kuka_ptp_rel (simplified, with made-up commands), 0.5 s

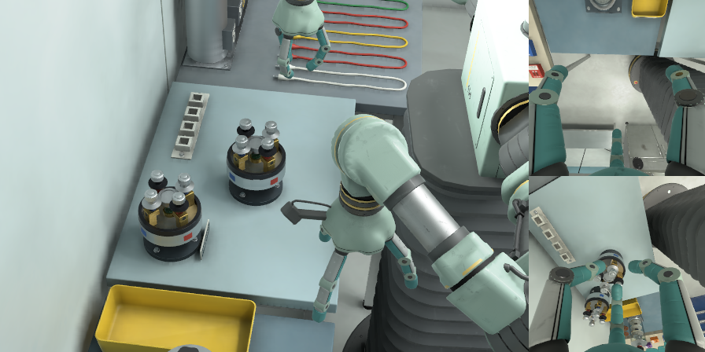R joints 109 40 -94 118 -109 110 98, 416 -163 259, 0 0 -100, -56 83 0, 39, tips 0 -27 146, 24 14 146, -24 14 146. L joints 125 78 -93 119 -129 149 -80, 328 412 329, 0 0 -100, 45 -89 0, 142, tips 0 82 147, 71 -41 147, -71 -41 147. Torso joints 385. Base. Camera 429 1178 1266, 2 -71 -70, -100 -5 2

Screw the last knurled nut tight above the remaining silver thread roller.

R: PTP_REL {A1 1.07, A2 1.04, A3 -0.10, A4 0.61, A5 0.64, A6 0.34, A7 -4.83}
